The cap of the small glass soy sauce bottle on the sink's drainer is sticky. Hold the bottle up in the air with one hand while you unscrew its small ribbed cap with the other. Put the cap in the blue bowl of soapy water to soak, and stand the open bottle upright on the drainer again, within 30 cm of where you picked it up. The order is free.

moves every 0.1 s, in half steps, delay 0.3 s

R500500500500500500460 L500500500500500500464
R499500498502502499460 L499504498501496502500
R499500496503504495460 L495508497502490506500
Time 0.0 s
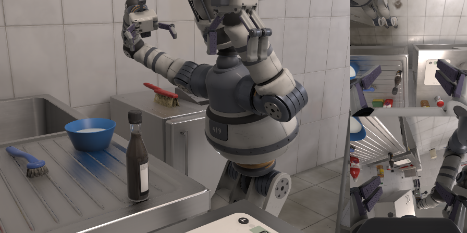C516 R486522537530543415595484526120e460537640 L529523442500600500555500416120e536500500

R499498493508508491500e493494488 L489516493506480511500
R498498488512514486460 L484526490511468517500
R496498483515520480460e489486473 L480532485515458521500
R498498478518524475473e491478469 L479536484518454522500
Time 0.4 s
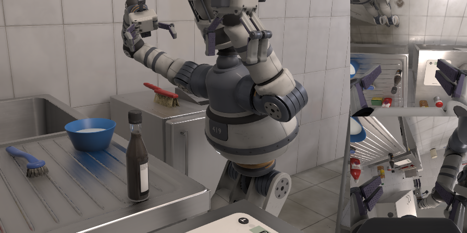C516 R485522536530544415595483525119e460536640 L529524442499600501557501418120e536500500

R496498475522530470500e492472465 L476536483520454522500
R496494473523536468500e495466463 L476536483522454521500
R495498471524538466500e499464460 L477538485523454520500
R495496471524540466500e499464457 L477536485526454520500
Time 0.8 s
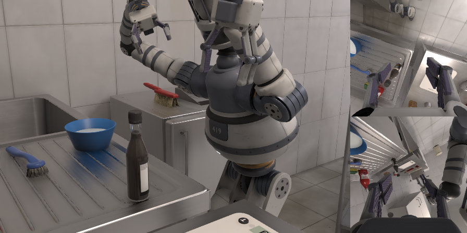C516 R485521533525549417594465507080e458533635 L524531439482598509578520440084e536500496

R496494473522540467500e501464460 L477534485528456519500
R497496471519542467500e499468454 L476536483531456516500
R496496470518544468500e503468456 L476536483533458515500
R495496471516544469500e504472453 L476536483533460515500
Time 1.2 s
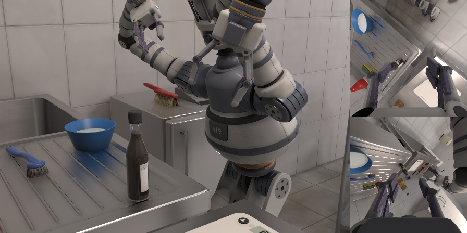C516 R484521528517557420583448480052e458526627 L520538436467593516587537468084e535502492

R496496473516544469500e508470455 L477538485535460515500
R496496473515546470500e512468457 L479536484537462514500
R496496473515548470500e512470454 L477536485540462514500
R495496471513548472500e512474452 L477536485541464513500e514508463
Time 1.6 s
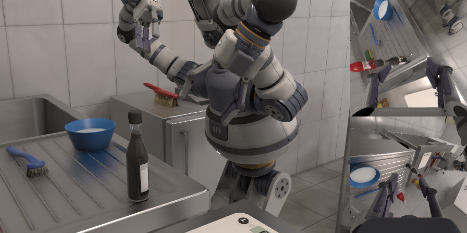C516 R483520521507566425555435447052e458520618 L514546432449582525586550509084e534504485

R495494471511548473500e511478450 L477536485542468510500e521506462
R496494473510550474500e514476450 L479534484544468510500
R496496473508550475500e513482449 L479534484546470509500
R495496471507550477500e519478454 L478534482548472508500e520514455
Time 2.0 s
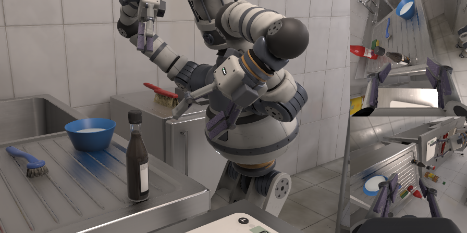C516 R482519515497573432520434428052e460514608 L510553429435569532574549545084e535507478

R495498471505548478500e519482454 L476538483548474508500e525516454
R497494474505548481500e520484455 L479534484548476508500
R498498478503542482500e518488462 L480534485546478506500e522526454
R496498483502534486500 L480532485546482506500e530522455
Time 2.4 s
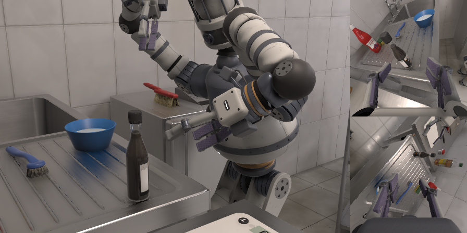C516 R481518510488578439482438424052e463510598 L505561426424553538560533573084e539510469

R497498487501524492500 L483524488538486505500
R499498493501516494500 L490518490528490503500
R499500496500510497500 L493512495516494500500
hold
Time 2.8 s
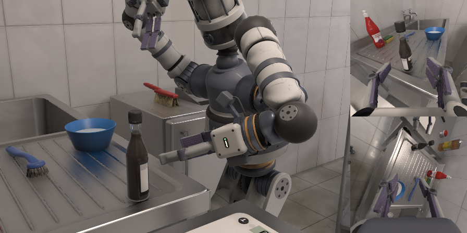C516 R480517505482582445455443431052e467507590 L501568423416536541547508588084e544514460

hold
L501500502498500501500
L500500500
hold
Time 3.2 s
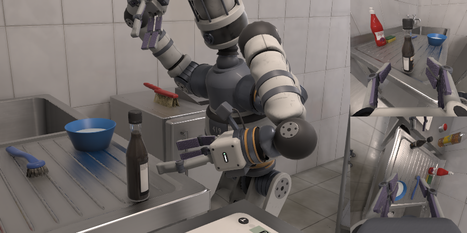C516 R480517505480582447450444434052e469505588 L500569422415531542544499590084e545517456

L498500501
L491504505
L478508510
L461514519
L448520524
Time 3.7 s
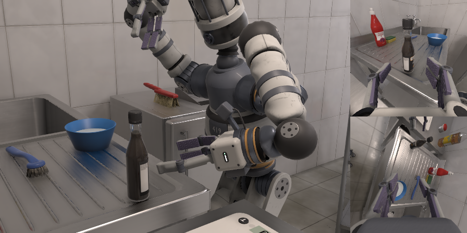C516 R480517505480582446450444434052e469505588 L500569422414531542544500590084e545517456

L441522529
L441522529e462510520
L446520525
L455518521500500500460
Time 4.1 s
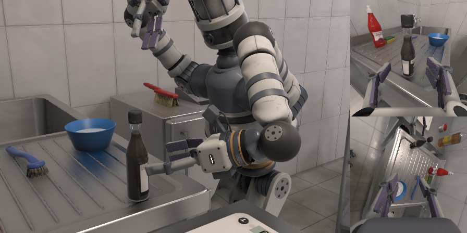C516 R480517505480582447450444434052e469505588 L493572425414531542544500590084e542518458

L470510514500500500460
L483506508500500500460
hold
L498500501500500500460
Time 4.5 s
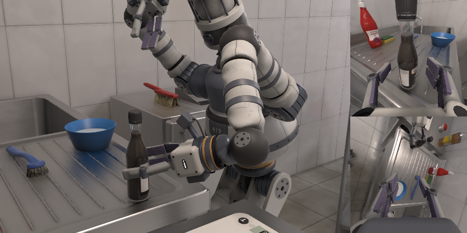C516 R480517505480582447450444434052e469505588 L483576430415531542544500590084e535519461

L500500500500500500460
L500500500500500500460
L500500500500500500490
L500500500500500500490
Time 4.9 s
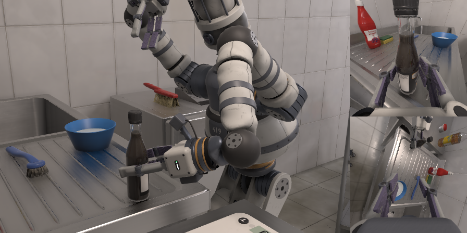C516 R480517505480582446450444434052e469505588 L479577432415531542544500590044e534520462

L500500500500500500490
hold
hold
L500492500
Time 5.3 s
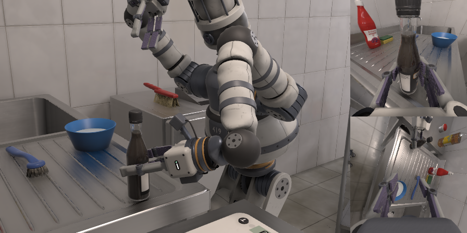C516 R480517505480582446450444434052e469505588 L479577432415531542544500590044e534520462

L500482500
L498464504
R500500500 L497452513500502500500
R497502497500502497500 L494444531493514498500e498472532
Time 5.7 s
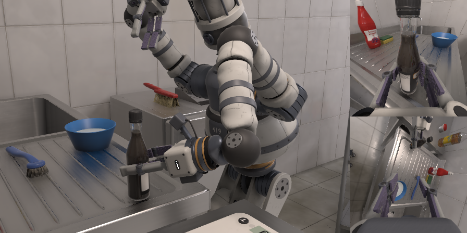C516 R480517505480582447450444434052e469505588 L479576432415531542544500590043e535520462

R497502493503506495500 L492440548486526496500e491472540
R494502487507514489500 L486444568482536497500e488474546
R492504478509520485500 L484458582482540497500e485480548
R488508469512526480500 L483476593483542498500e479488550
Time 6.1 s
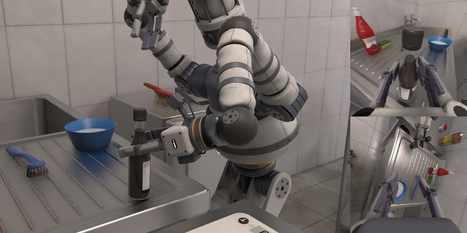C516 R480517504480582447449445434052e469505588 L479566436417533546549502587045e536515466

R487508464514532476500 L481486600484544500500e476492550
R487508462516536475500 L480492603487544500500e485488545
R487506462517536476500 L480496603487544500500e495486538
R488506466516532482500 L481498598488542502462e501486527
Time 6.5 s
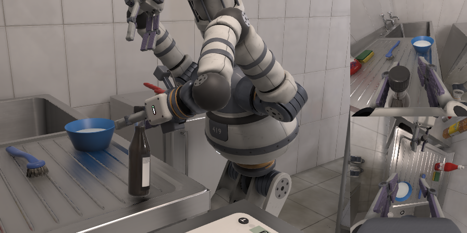C516 R478518500483587455436455438052e472505581 L476559450431541559568510573045e532510476

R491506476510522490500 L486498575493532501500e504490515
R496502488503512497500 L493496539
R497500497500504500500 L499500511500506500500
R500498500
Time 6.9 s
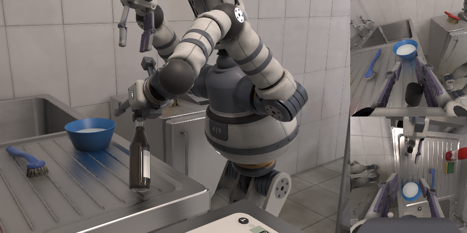C516 R475520492490595470415476453052e481505565 L472558473453548574588517545034e530507485

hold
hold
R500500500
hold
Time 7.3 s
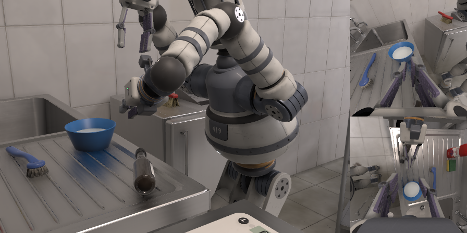C516 R475520492489595471413477455052e484506562 L471558476456548576590517541010e531507486

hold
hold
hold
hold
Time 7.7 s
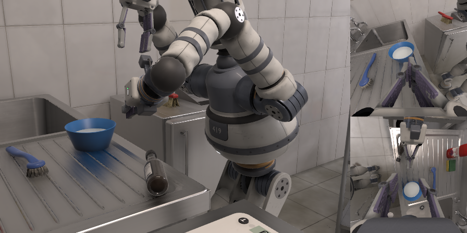C516 R475520492489595471414477455052e484506562 L471558476456548576590517541000e531507485

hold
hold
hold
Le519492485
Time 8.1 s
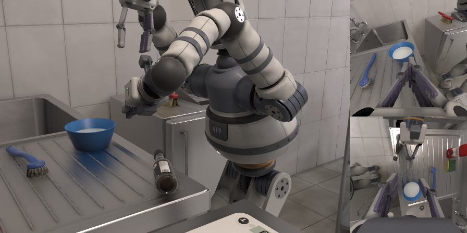C516 R475520492489595471414477455052e483506562 L471558476456548576590517541000e531507485

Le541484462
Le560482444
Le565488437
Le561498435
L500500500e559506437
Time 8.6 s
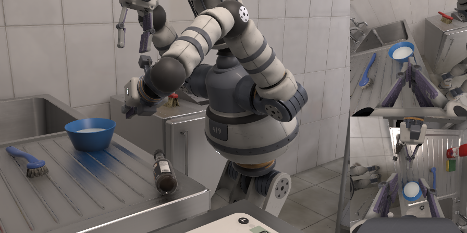C516 R475520492489595471414477455052e483506562 L471558476456548576590517541000e534505482

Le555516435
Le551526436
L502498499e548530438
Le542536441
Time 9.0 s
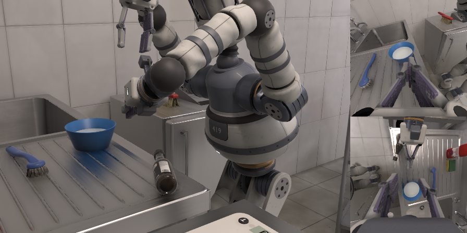C516 R475520492489595471414477455052e483506562 L471558476456548576590517541000e547504469

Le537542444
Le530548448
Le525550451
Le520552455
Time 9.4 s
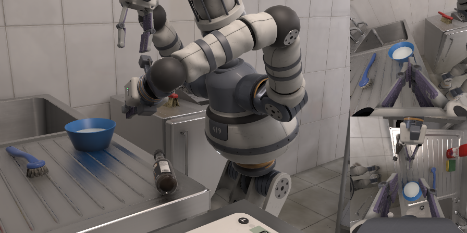C516 R475520492489595471414477455052e484506562 L471558476456548576590517541000e557510457

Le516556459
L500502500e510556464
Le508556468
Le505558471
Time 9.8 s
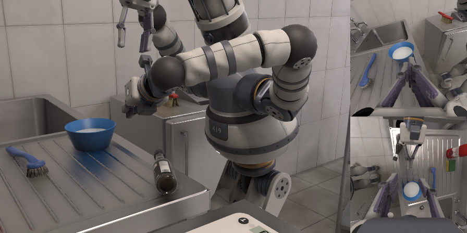C516 R475520492489595471414476455052e484506562 L471558476456548576590517541000e562520447

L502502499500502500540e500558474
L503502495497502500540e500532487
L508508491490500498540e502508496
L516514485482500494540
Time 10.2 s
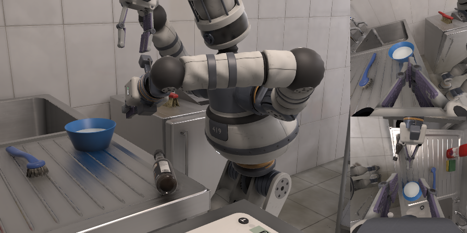C516 R475520492489595471414477455052e483506562 L471558476456548576590517541000e564532440

L522518477474500493540
L526526469468500489540
L529528466464502488540
L531528465464502488527
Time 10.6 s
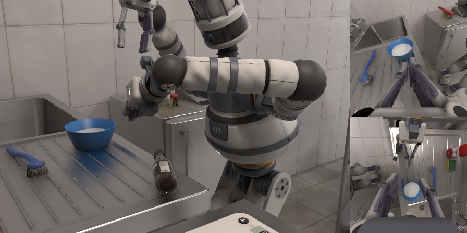C516 R475520491489595471414477455052e484506562 L473559474457552574590518540002e565535439

L532528466463502486500
L529526466463502486500
L527524470463504486500e504476512
L522518477463504486500e499484508
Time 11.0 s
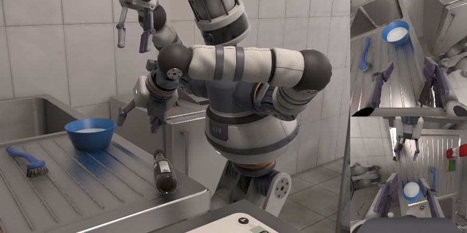C516 R475520492489595471414477455052e483506562 L479565467462572558592520535079e568530440

L519514482463502486500
L514510486465502485500
L514508489465504485500
L512506490466504484500
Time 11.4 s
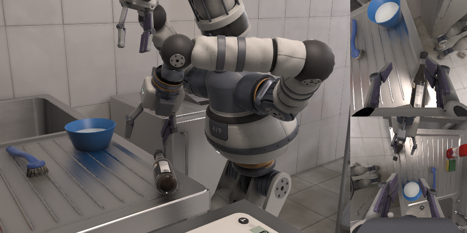C516 R475520492489595471414477455052e483506562 L484570461470587538594520528078e569526442

L514504489465504485500
L512506490466504484500e479480519
L512506490466504484500e477490513
L512506490465504482500e471490515
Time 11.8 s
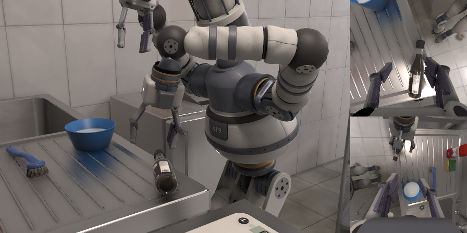C516 R475520492489595471414477455052e483506562 L487571458480597516596516521078e566520446

L512504490465504482500e473486517
L511504491468502482500e473492514
L511504491472502484500e473492514
L509506492479502486500
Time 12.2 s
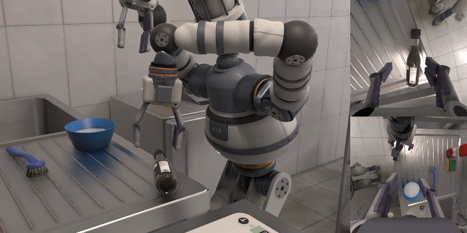C516 R475520491489595471414477455052e484506562 L490573456492599492598510516078e562517450

L506502495485502491500
L503502497492502496500
hold
L500500500500500500500
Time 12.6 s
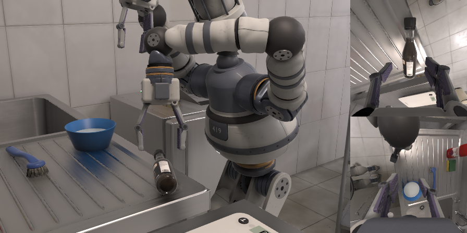C516 R475520491489595471414477455052e484506562 L492573454502596473599502513078e556515453

hold
hold
L500506497
L501516494
L501528492
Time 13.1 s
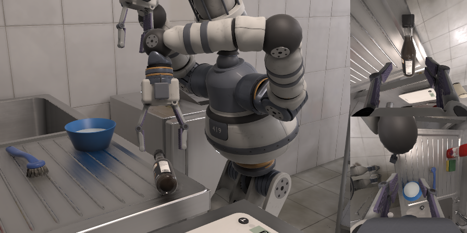C516 R475520492489595471414477455052e483506562 L493574454503595469599500512078e556514454

L501536489499500498500
L503542487
L503542487
L501536489500502500500
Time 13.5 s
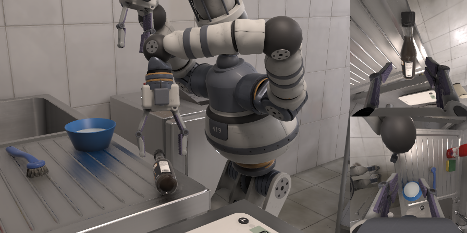C516 R475520492489595471414477455052e483506562 L493578453503595469599500512078e555515453

L501528492500502500460e498516488
L501518494500500500460
L500512497500500500460
hold
